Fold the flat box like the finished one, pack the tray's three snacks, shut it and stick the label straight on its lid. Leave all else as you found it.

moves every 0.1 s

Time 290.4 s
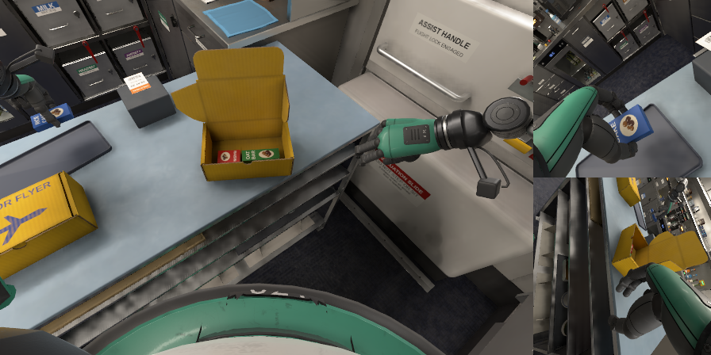C558 R559613332493594535400491502040t515520624i524574626m506574625r490540566l478539560e624546248 L366613368500600500559500419045t515486624i523427625m507426625r490458556l478459551e384564263 E504556

L501480500r500498499
L512473496500503501500
L531477488501507501500
L550488481501510500500
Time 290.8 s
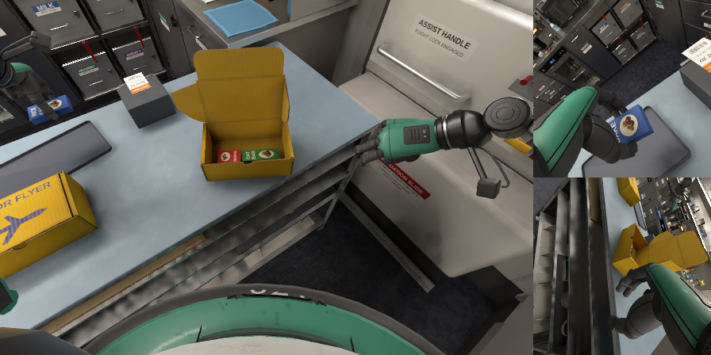C558 R559613332493594534400491502040t515520624i524574626m506574625r490540566l478539560e625546248 L374604365499600501554501416045t515486624i523427625m507426625r490457556l478459551e382561260 E504556

L559495478501512500500e489490478
L563501477501513500500
L564503477501513500500
L565504477501513500500
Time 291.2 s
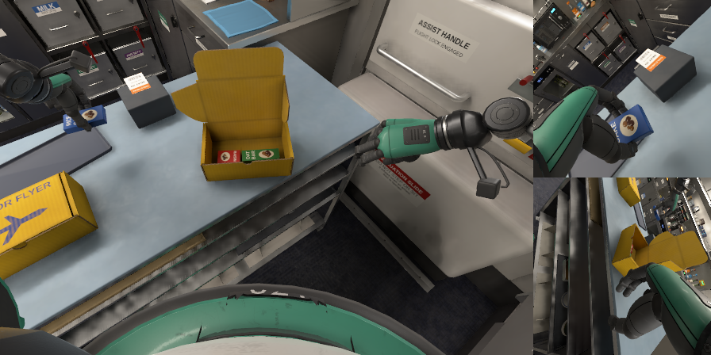C558 R559613332493594535400491502040t515520624i524574626m506574625r490540566l478539560e624546248 L399604357499600503538503408045t515486624i523427625m507426625r490457556l478459551e378558253 E504556

L564502477502514500500
L564503476501514500500
L564503476501513500500
L566502480501512500500
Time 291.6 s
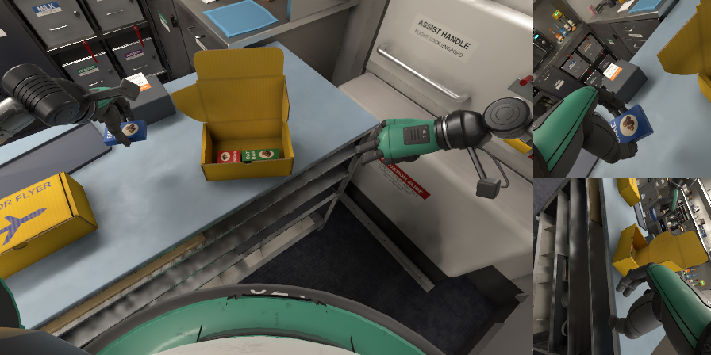C558 R559613332493594535400491502040t515520624i524574626m506574625r490540566l478539560e624546248 L425605347499600506521506402045t515486624i523427625m507426625r490457556l478459551e379561251 E504556

L569502484502512500500
L571503491502509500500
L572503498501506500500
L571502505501503500500
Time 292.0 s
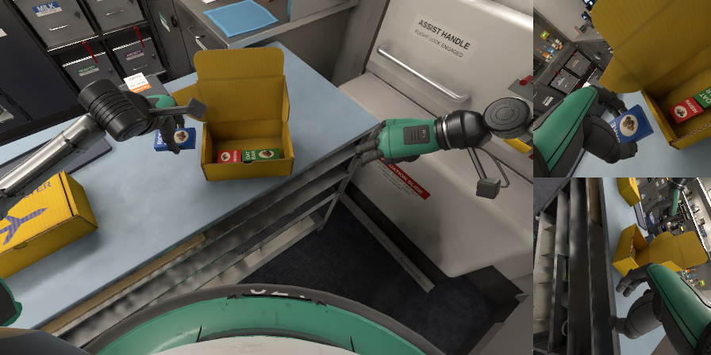C558 R559613332493594535400491502040t515520624i524574626m506574625r490540566l478539560e625546248 L450607344499600508510508401045t515486624i523427625m507426625r490457556l478459551e391576259 E504556

L569502510
L567503512502501500500
L566503512e553517533
L556510513499500499500e547510527
